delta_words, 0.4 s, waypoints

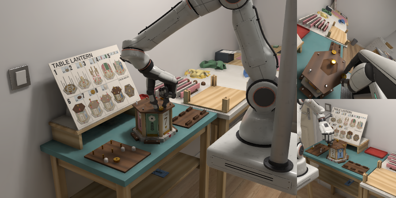R 34 550 1381, 0 100 0, 84 0 54, 9, tips 21 45 176, 23 86 178, 10 63 99, -14 58 89, -31 58 79. Base. Camera 720, -1 35 94, 100 3 0

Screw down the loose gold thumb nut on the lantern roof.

R down 2 tipaway 0t485501500i514498500m500500499r500500500l501500500 B500500500
